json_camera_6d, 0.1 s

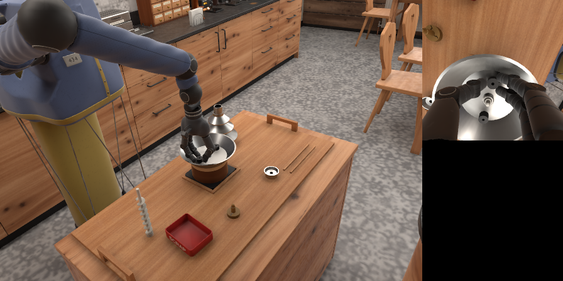R -44 59 1237, 9 83 55, -86 -21 46, 18, tips 0 -23 177, 15 18 178, -15 17 178. Base. Camera 863, -8 -83 -55
{"arm": {"position": [-0.044, 0.059, 1.237], "rotation": [-0.495, 0.516, -0.699, -0.864, -0.209, 0.458], "gripper": 0.018, "thumb": [0.000, -0.023, 0.177], "index": [0.015, 0.018, 0.178], "middle": [-0.015, 0.017, 0.178]}, "base": [0.000, 0.000, 0.000]}

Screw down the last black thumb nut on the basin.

{"arm": {"position": [-0.045, 0.061, 1.238], "rotation": [-0.457, 0.526, -0.717, -0.885, -0.187, 0.427], "gripper": 0.014, "thumb": [0.000, -0.024, 0.176], "index": [0.015, 0.012, 0.178], "middle": [-0.015, 0.011, 0.178]}, "base": [0.000, 0.000, 0.000]}
